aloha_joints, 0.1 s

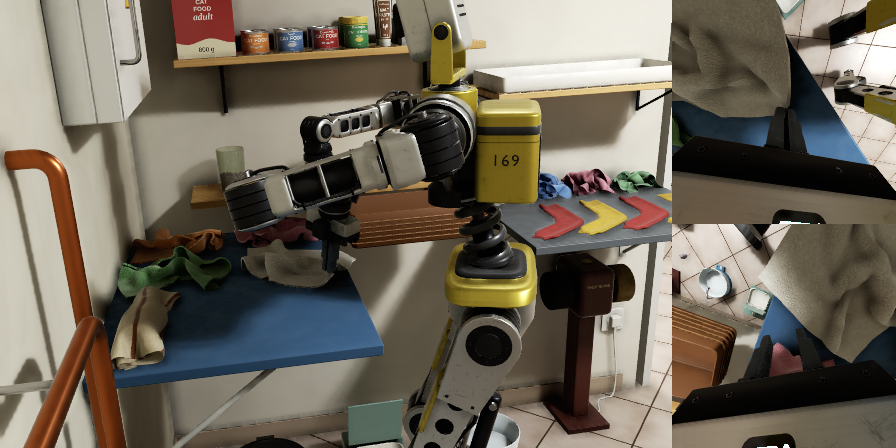R joints 69 61 -77 121 78 -90 -90, 367 -234 92, 0 0 -100, 51 86 0, 33. L joints 75 17 -99 123 61 -85 -10, 292 -7 52, 15 -8 -99, -87 47 -17, 3. Torso joints 444. Base. Camera -67 1287 588, 24 -92 -31, -97 -24 -5
[1.311, 0.293, -1.726, 2.145, 1.066, -1.486, -0.173, 0.03, 1.204, 1.057, -1.350, 2.115, 1.367, -1.577, -1.570, 0.30, 0.444, 0.000, 0.000, 0.000]

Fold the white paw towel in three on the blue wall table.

[1.313, 0.310, -1.729, 2.151, 1.065, -1.477, -0.195, 0.00, 1.206, 1.051, -1.349, 2.117, 1.368, -1.581, -1.563, 0.30, 0.444, 0.000, 0.000, -0.001]
